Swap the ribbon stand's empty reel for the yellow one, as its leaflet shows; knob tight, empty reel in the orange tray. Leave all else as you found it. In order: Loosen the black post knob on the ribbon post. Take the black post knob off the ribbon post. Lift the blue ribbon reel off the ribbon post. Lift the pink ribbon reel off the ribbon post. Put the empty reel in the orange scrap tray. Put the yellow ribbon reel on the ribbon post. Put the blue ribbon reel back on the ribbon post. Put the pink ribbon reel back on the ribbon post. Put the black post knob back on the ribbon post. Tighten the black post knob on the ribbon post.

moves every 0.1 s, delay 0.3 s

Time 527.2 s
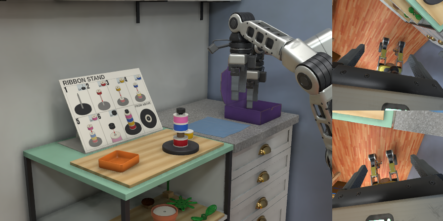C514 R581592628500600500535500594110e644552660 L556569561500600500535500594110e595542507

hold
R500498500 L500498500
R500494500e500494500 L500494500e500494500
R500489500e500487500 L500489500e500487500
R500483500e500482500 L500483500e500481499
R500478500e500479500 L500478500e500479500
R500474500e500478499 L500474500e500478502
R500475500e500478499 L500475500e500479502
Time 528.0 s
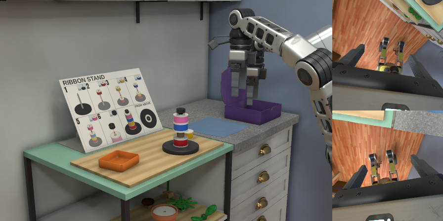C514 R581588628500600500535500594110e644549660 L556565561500600500535500594110e595540507

R500477500e500479500 L500478500e500479501
R500479500e500479500 L500479500e500479500
R500479500e500479500 L500479500e500479500
R500479500e500479500 L500479500e500479500
R500479500e500479500 L500479500e500479500
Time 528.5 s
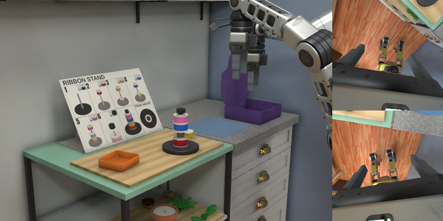C514 R581575628500600500535500594110e644538659 L556552561500600500535500594110e595528508

R500479500e500479500 L500479500e500479500
R500479500e500479500 L500479500e500479500
R500479500e500479500 L500479500e500479500
R500480500e500479500 L500480500e500479500
R500480500e500479500 L500480500e500479500
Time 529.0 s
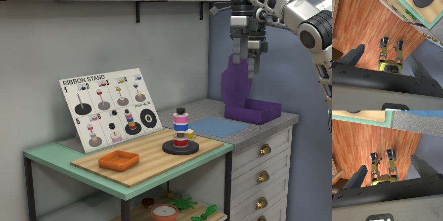C514 R581564628500600500535500594110e644526659 L556540561500600500535500594110e595517508

R500480500e500479500 L500480500e500479499
R500479500e500479500 L500479500e499479500
R500479500e500479500 L500479500e500479500
R500482500e500480501 L500482500e500479498
R500488500e500482502 L500487500e500481497
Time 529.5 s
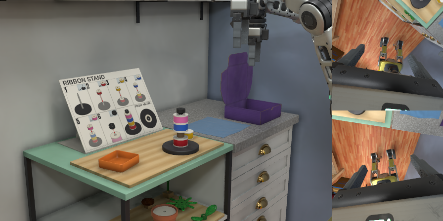C514 R581552628500600500535500594110e644515659 L556529561500600500535500594110e595506508

R500494500e500490502 L500494500e500489497
hold
hold
hold
hold
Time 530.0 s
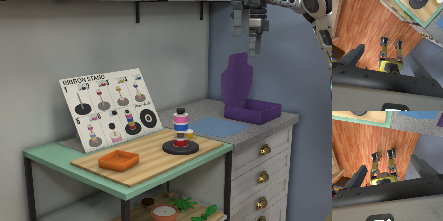C514 R581546628500600500535500594110e644505660 L556523561500600500535500594110e595496507

L500499500
B502500495
B507500483
B515500467
R499501502 L499501502 B522499452
B527498441
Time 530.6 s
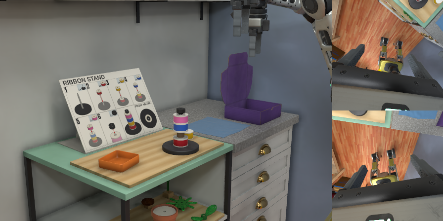C514 R582546629500600500536500593110e645506660 L556522562500600500536500593110e594496507

R500500502 L500500502 B529498433
B530498430
B530498432
B527499439
B522499449
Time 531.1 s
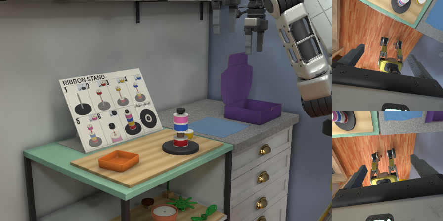C514 R585546649500600500555500584110e652506666 L546523589500600500554500584110e575496525

B516499463
B509499479
R500500499
R499500498 L499500498
hold
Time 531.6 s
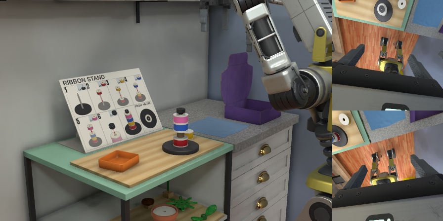C514 R592546667500600500569500572110e662506671 L543523615500600500569500572110e557496549

hold
R500500501 L500500501
hold
hold
hold
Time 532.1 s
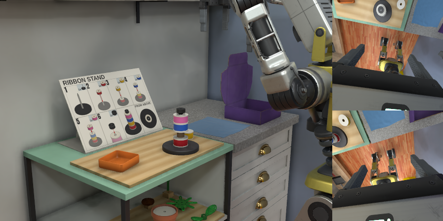C514 R592546666500600500570500572110e663506671 L543523615500600500570500572110e556496550

L496508501500501500500e492504498
L492517502500502500500e483509497
L486528503500503500500e472515496
L483536504500505500500e466520496
L481541505500506500500e469520496
L479543505500505500500e477518496
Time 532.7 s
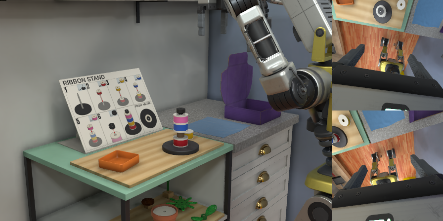C514 R592546667500600500570500572110e663506671 L541527616500600500571500570110e553498550

L479544505500505500500e481516497
L479545504500506500500e483516499
L479545504500506500500e479520500
L479545505500506500500e477525502
L479545505500505500500e479525502
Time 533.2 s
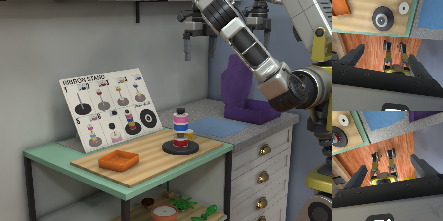C514 R592546667500600500570500572110e663506671 L530550618500600500578500563110e538508548

L480544505500505500500e479527503
L483542504501505500500
L485538504501505500500
L489529502500504501500
L493519502
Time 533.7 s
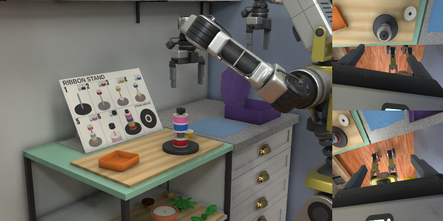C514 R592546667500600500570500572110e663506671 L519574621500600500584500554110e527521549

L497510501500501500500
hold
hold
L500499500
hold
